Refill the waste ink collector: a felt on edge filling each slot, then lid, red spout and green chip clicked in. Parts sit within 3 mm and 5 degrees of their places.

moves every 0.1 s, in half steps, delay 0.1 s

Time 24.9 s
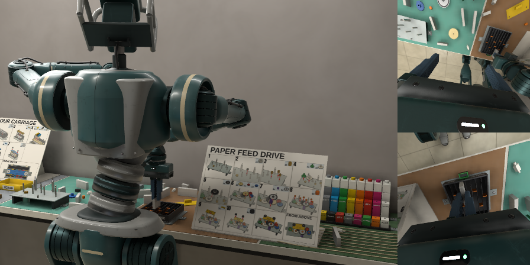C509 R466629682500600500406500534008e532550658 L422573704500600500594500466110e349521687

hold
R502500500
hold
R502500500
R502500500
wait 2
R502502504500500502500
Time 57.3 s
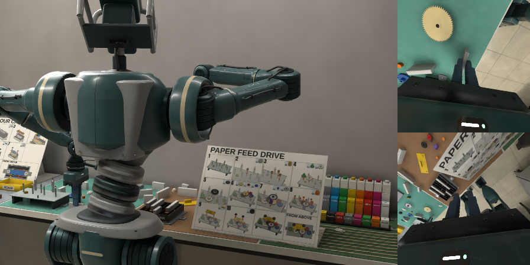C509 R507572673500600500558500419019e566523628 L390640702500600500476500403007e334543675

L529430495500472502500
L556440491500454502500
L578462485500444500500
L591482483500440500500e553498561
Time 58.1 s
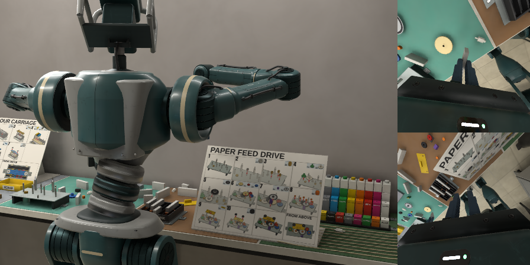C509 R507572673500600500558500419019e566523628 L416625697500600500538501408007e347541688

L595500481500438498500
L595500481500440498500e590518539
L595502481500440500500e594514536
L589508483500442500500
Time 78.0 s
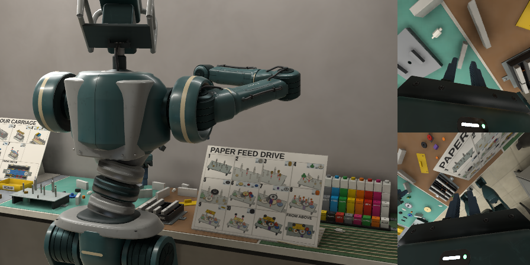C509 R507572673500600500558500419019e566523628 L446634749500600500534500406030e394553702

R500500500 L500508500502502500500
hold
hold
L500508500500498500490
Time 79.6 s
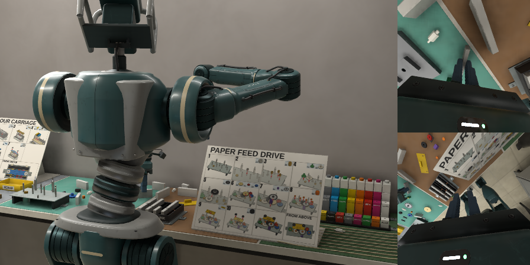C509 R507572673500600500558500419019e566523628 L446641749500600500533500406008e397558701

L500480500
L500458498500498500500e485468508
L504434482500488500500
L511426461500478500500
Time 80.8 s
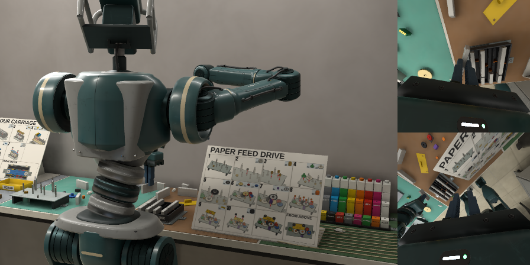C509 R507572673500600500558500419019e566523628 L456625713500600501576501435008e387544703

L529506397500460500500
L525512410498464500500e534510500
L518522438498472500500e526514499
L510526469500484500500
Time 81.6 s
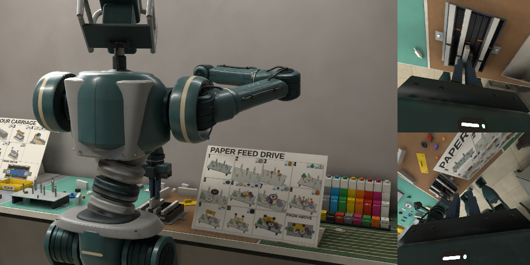C509 R507572673500600500558500419019e566523628 L463630687499600501594501466008e396549703

L502506500
L502514500500498498500
L500522498
L500522500
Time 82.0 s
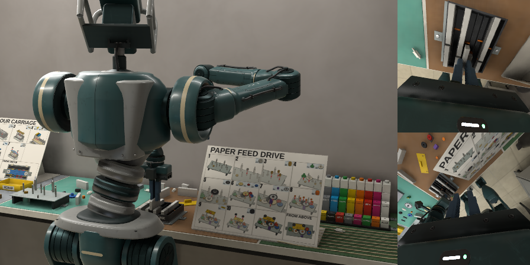C509 R507572673500600500558500419019e566523628 L463632687500600501594500467008e396550703

L500522500
L500520500
L500516500
L500512500500500500511
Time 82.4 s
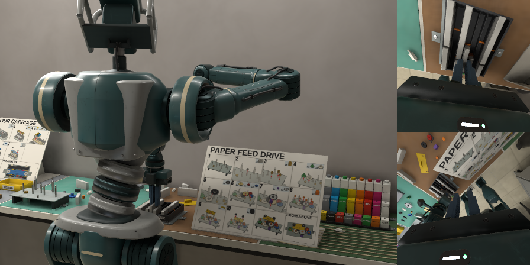C509 R507572673500600500558500419019e566523628 L463636687500600501594500467008e396553702

L500506500
hold
hold
L500502500
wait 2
L496484502
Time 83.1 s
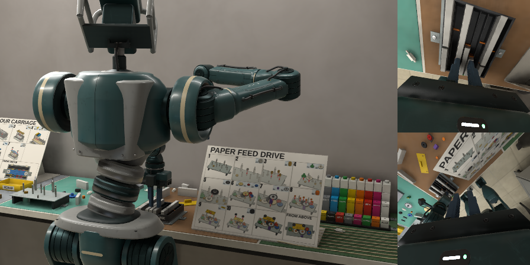C509 R507572673500600500558500419019e566523628 L463637687500600501594500467018e396554702

L487468506500498500500
L463466522500494500500
L435474536500490500511e427468501
L414484546498488500500
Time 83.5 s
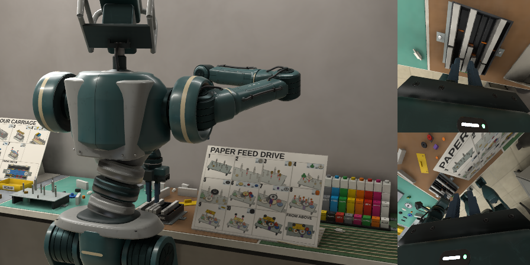C509 R507572673500600500558500419019e566523628 L460633689500600501595500469019e392551703

L405494549498488502500
L403500551500488502500
L403500553500486500500
L403500553500486500500e417484470
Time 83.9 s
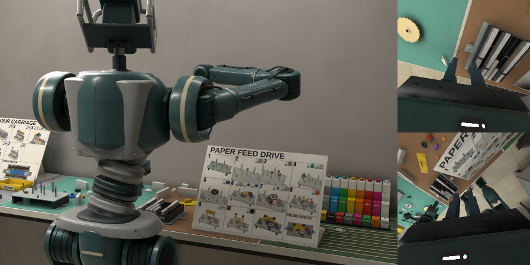C509 R507572673500600500558500419019e566523628 L441630699500600500597500477030e372546700

L405500551500488502500e427482469
L407500551500488502500
L405500551500486500500
L403500551500486500500
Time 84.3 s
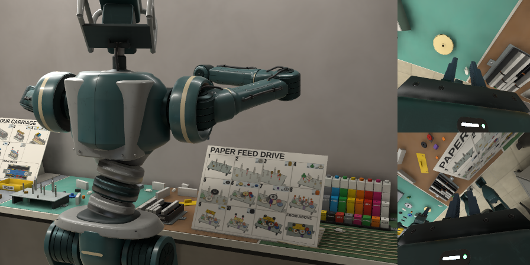C509 R507572673500600500558500419019e566523628 L421630710500600500599500487030e355544693

L403500551500486500500
L405502551500488502500e458492467
L407504551500488502500e467494472
L414510546500488500500e476496479
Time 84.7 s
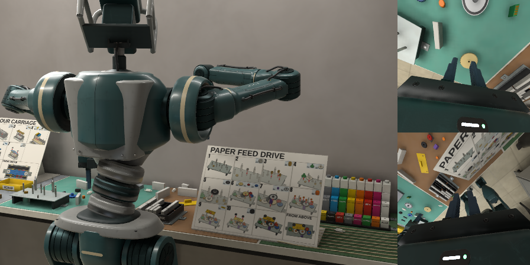C509 R507572673500600500558500419019e566523628 L400630720500600500600500497030e344542685

L425518539500488500500
L452526526
L481530510
L496520503502498502500
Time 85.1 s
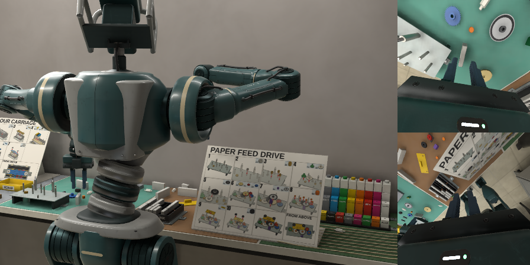C509 R507572673500600500558500419019e566523628 L385634729500600499600500504030e340543681

hold
hold
hold
L502508498500500498490
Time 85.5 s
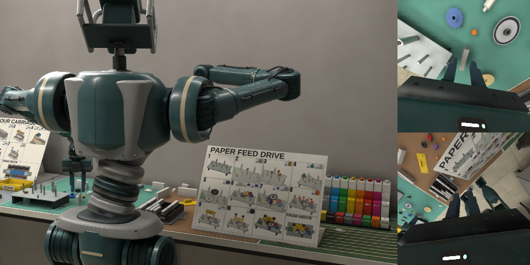C509 R507572673500600500558500419019e566523628 L384637729499600500600501505030e341544682

L500518496
L500522496
L500520498500498500500
L500512500
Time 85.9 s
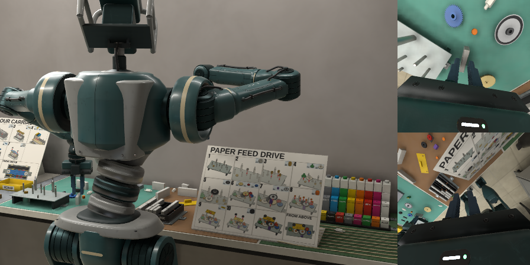C509 R507572673500600500558500419019e566523628 L384639729500600500600500505020e341545682

L500506500
L500502500
hold
L500500500500500500480
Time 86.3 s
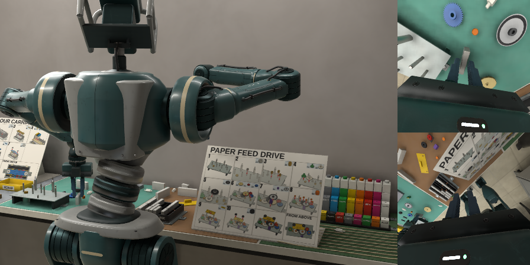C509 R507572673500600500558500419019e566523628 L384641729500600500600500506020e342545683

hold
hold
hold
hold
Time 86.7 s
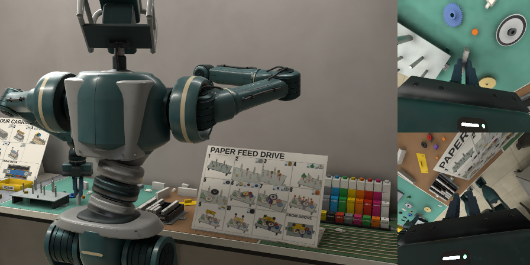C509 R507572673500600500558500419019e566523628 L384641729500600500600500506008e342545683

hold
L500482500
L502458500
L519434496500504500500
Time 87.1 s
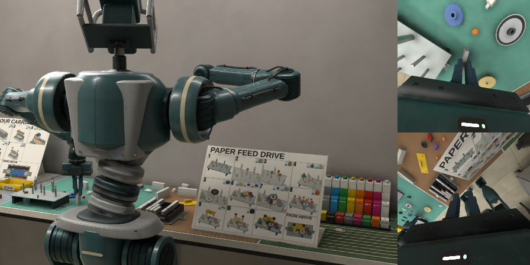C509 R507572673500600500558500419019e566523628 L384639729500600500600500506007e341545682

L538426488500508500500
L567442482500510500500
L592468473498512500500e536488535
L607488469498514502500
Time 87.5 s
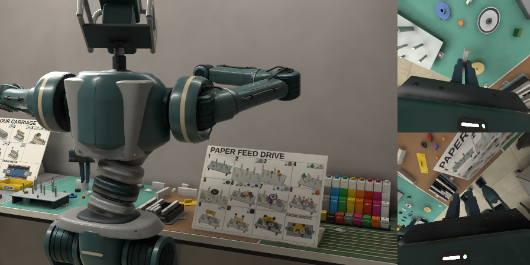C509 R507572673500600500558500419019e566523628 L395626725501600500600499500007e340541681

L611496469500516500500
L609500467500514500500
L609500467500514500500
L609500467500514500500e581500544
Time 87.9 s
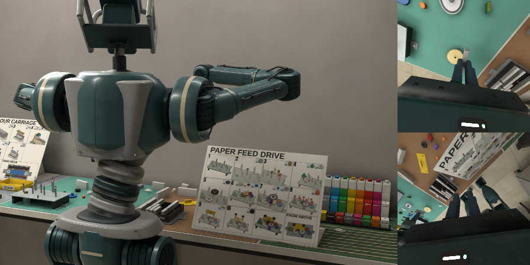C509 R507572673500600500558500419019e566523628 L418625719499600500599501490007e352541691

L609502467500514498500
L609500469500514498500
L609502467500514500500
L609500469502514500500e596510522
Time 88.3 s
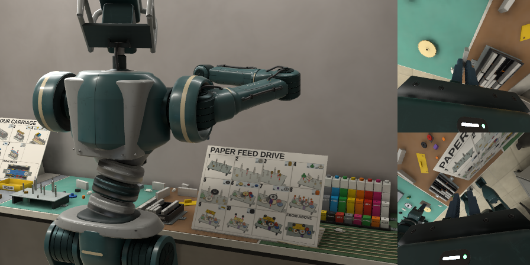C509 R507572673500600500558500419019e566523628 L441625712500600500598500479007e370542700

L607502469502514500500e599508516
L602504470500514498500e596508510
L588512472500512498500
L560516483500508498500
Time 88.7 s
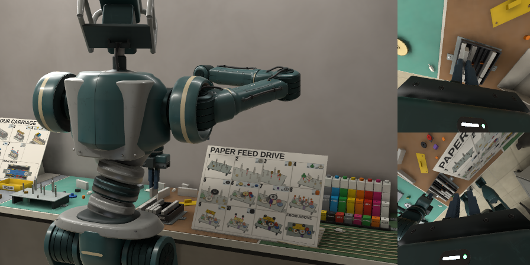C509 R507573673500600500558500419019e566523628 L463626705499600501595501470007e391545703

L531524490
L510518497500502500500
hold
hold
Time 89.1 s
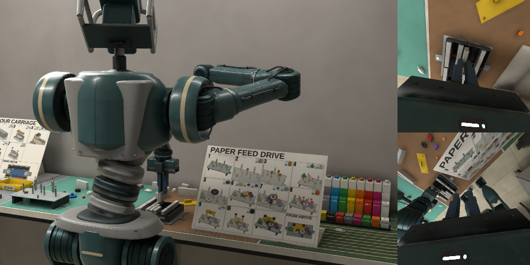C509 R507572673500600500558500419019e566523628 L469630704499600501594501467007e400548703

hold
L500508500
L502516498
L502522498
L500522498
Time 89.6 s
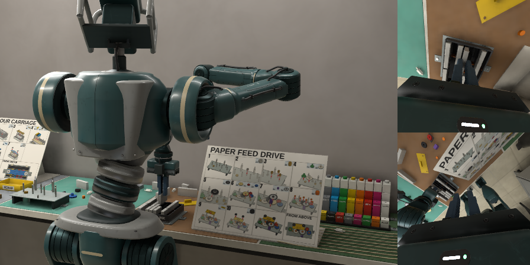C509 R507572673500600500558500419019e566523628 L469632703499600501594501467007e400549703

L500522500
L500520500
L500518500
L500512500502500500511
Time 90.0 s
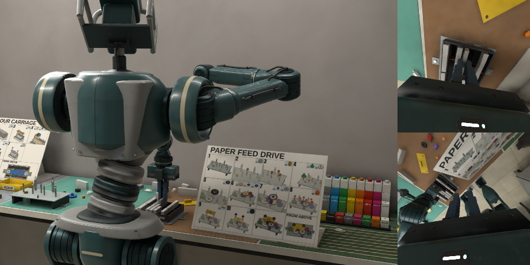C509 R507572673500600500558500419019e566523628 L469636703499600501594501467007e401552702

L500506500
hold
hold
hold
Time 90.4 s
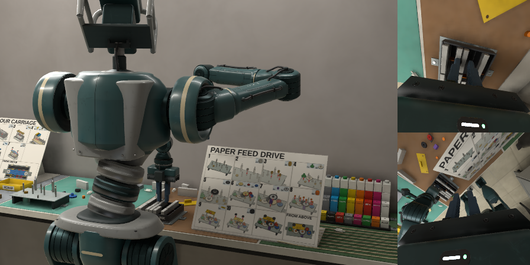C509 R507572673500600500558500419019e566523628 L469637703499600502594501467018e402553702

hold
L498482500
L494462501e485470506
L471448509
L440450513
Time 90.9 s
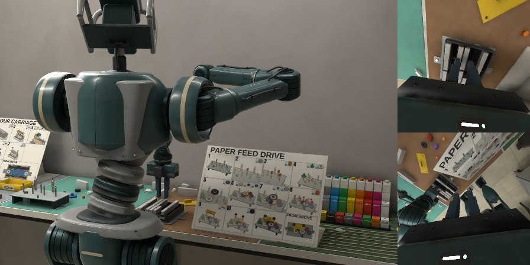C509 R507572673500600500558500419019e566523628 L468632704499600502594501467018e400550702

L413466520498500500500
L399486522
L394496523e403482486
L390498525
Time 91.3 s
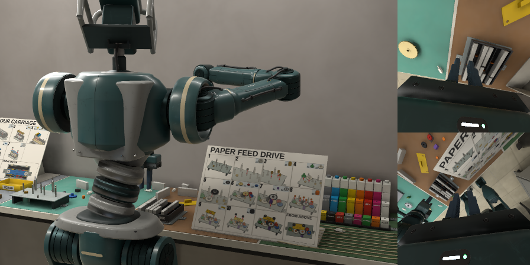C509 R507572673500600500558500419019e566523628 L449626708500600501594501467018e383545703

L392500523
L390502523
L392500523500502500500
L392500525e419490456
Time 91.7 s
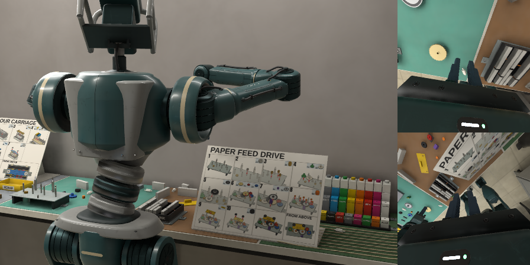C509 R507572673500600500558500419019e566523628 L427626712500600501594500467018e362542697

L392500525e423486452
L392500523498500502500
L399500522
L409500519
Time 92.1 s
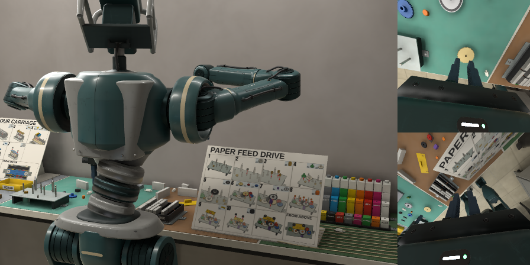C509 R507572673500600500558500419019e566523628 L404626717500600500594500466018e346540687

L432500516500500500500
L454500511
L477500505
hold
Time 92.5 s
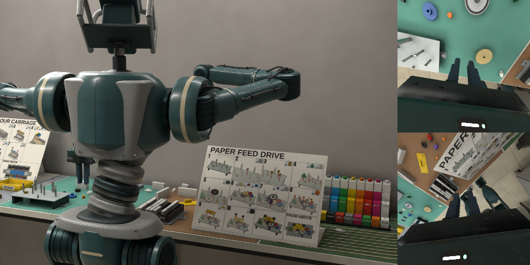C509 R507572673500600500558500419019e566523628 L391626720500600500594500466018e337540679

hold
hold
B500498493
B501495482
B502491469
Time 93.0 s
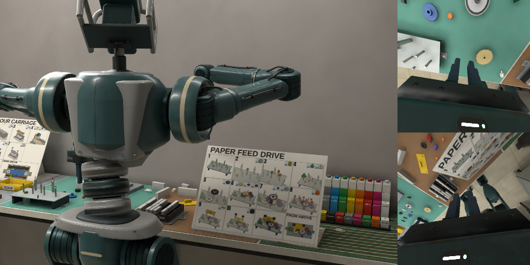C509 R508572672500600500557500418019e567523627 L393626721500600500593500464018e338540679

B503488457
B504485446
B505482436
B505481430
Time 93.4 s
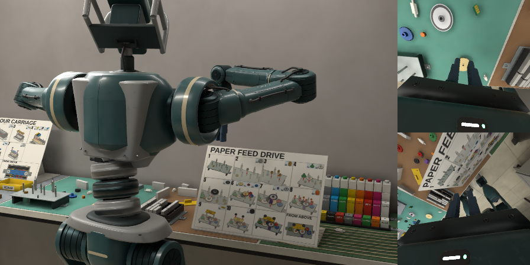C509 R523572662500600500545500411019e574523612 L416626726500600500588500452018e353540691

B505480425
B505479423
B505478421
B505479424
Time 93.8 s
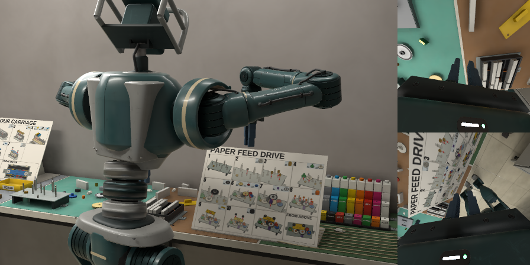C509 R545572641500600500525500403019e584523582 L455626728500600500575500434018e385540707

B504480429
B504482435
B504484443
B504487453
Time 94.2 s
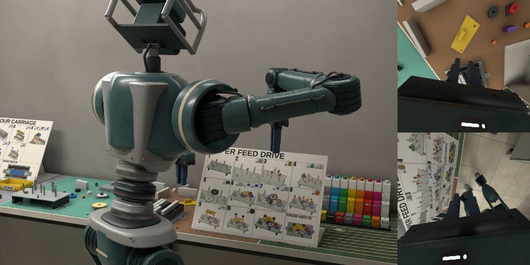C509 R561572618500600500504500400019e586523551 L490626721500600500560500420018e419540715

B503491465
B501494477
hold
hold
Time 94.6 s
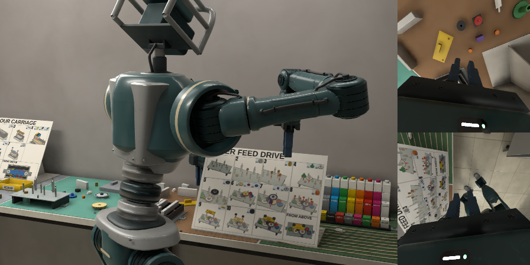C509 R567572607500600500495500400019e585523535 L505626716500600500552500415018e437540717

hold
hold
hold
hold
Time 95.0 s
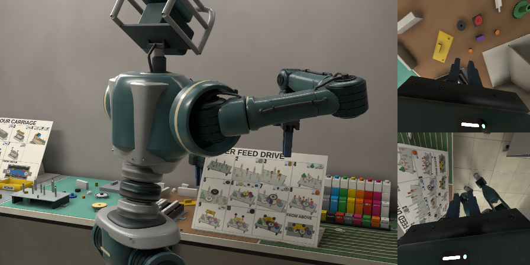C509 R566572607500600500495500400019e585523535 L505626716500600500552500415018e437540717

hold
hold
L515502512500498500500
L531504526498492500511
L550506540496478498500
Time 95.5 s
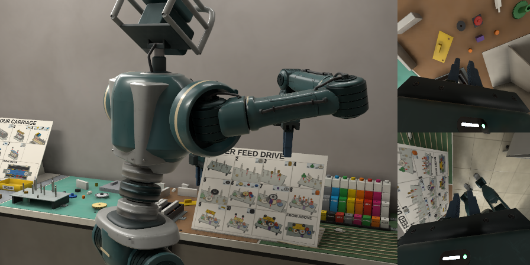C509 R566572607500600500495500400019e585523535 L506626717500600500553500415018e438540717

L564508554495464495500
L577510564495454493500
L582512568495448493500e579514497
L584514569495448493500e586518492
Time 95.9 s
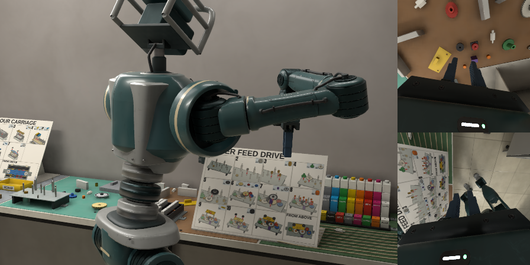C509 R566572607500600500495500400019e585523535 L518628728503600497571495430029e449543717

L584514569495448491500e586524486
L577520562497450492500
L566528552499456492500
L543534531501472494500
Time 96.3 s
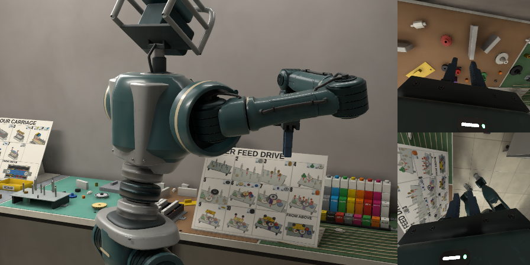C509 R566572607500600500495500400019e585523535 L535631742510599495591489461029e468548715

L519534512500486496500
L505522505502494498500
hold
hold
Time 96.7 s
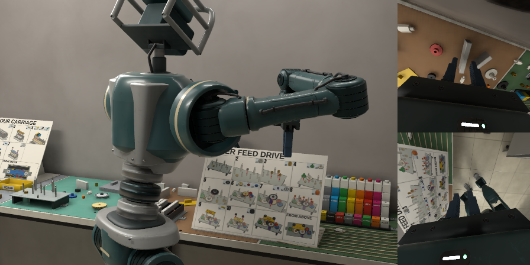C509 R566572607500600500495500400019e585523535 L541637746513599496596486474029e476554711

L500498500500500500500
L500500500500500500494
L502508500
L504516498498498500500
